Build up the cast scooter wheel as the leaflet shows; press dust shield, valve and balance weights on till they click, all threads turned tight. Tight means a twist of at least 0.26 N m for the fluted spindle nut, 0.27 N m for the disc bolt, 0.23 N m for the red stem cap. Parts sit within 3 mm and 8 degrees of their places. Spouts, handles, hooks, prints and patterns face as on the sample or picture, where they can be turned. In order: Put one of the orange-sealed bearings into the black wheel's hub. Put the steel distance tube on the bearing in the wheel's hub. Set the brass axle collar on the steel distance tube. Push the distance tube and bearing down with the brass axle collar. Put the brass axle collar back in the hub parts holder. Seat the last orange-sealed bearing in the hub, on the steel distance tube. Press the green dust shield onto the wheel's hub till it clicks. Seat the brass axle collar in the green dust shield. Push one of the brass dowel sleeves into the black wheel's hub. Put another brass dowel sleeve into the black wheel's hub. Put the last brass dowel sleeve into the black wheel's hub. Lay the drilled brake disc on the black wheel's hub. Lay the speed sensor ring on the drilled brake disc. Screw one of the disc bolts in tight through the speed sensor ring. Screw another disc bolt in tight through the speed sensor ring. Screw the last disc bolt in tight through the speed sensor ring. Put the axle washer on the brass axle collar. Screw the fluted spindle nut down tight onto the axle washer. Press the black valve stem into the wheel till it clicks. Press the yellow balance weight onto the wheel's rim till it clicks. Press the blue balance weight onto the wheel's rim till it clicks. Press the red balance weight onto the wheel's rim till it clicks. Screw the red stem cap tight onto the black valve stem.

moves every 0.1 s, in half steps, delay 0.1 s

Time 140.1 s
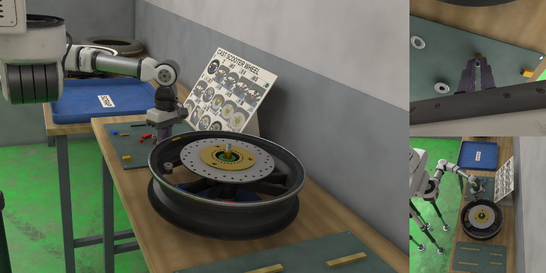C522 R481629517500600500437500422010e391565520

R500454500
R500438500
R500420500
R500406500
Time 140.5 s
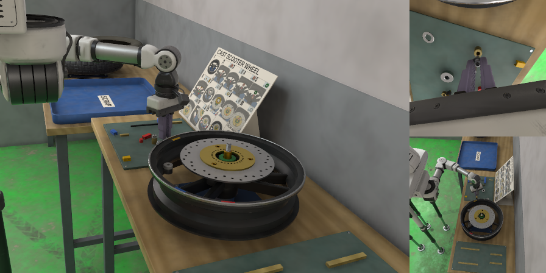C522 R481616517501600500437501422010e390558520

R504400495499494502500e507456503
R511402487499482502500
R531420469500460500500
R547442454502440501500
